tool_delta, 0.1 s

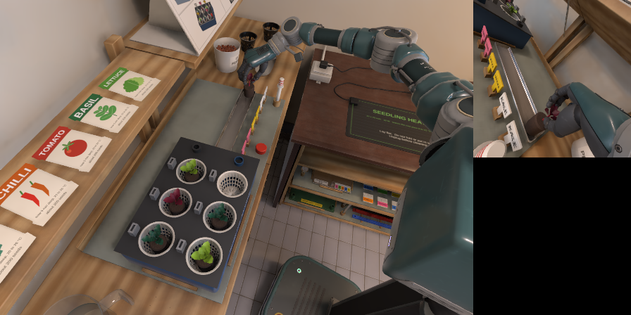R 75 635 817, -25 97 0, -90 -24 -36, 19, tips 15 30 124, 24 64 124, 6 64 125, -10 40 63, -21 40 57. Base. Camera 731, 4 81 59, 100 -5 0

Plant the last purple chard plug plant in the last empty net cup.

R513515476500500500498t500501500i500500500m500499500r500501499l500500498 B500500500
